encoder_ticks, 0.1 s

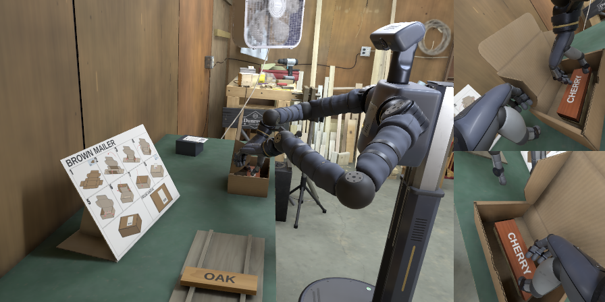R joints 66 32 -77 101 57 -68 29, 527 -51 63, -12 -9 -99, 77 61 -15, 41, tips 15 19 124, 21 73 125, 4 76 125, -12 76 121, -27 78 109. L joints 46 53 -57 119 42 -46 29, 536 125 123, 27 -20 -94, -76 55 -34, 43, tips 15 -19 125, 21 -78 126, 4 -75 125, -13 -76 122, -27 -78 109. Torso joints 693. Base. Camera 417 1315 579, 16 -94 -31, -98 -19 6
2802,2414,1168,3192,2700,1272,2383,41,15,19,124,21,73,125,4,76,125,-12,76,121,-27,78,109,2573,2654,1402,3401,2528,1528,2380,43,15,-19,125,21,-78,126,4,-75,125,-13,-76,122,-27,-78,109,693,0,0,2048

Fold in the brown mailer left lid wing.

2797,2405,1159,3173,2705,1268,2375,52,15,19,124,22,89,126,4,80,127,-13,76,121,-27,78,109,2561,2587,1410,3413,2407,1432,2490,43,15,-19,125,22,-78,126,4,-75,125,-13,-76,122,-27,-77,109,691,0,0,2048
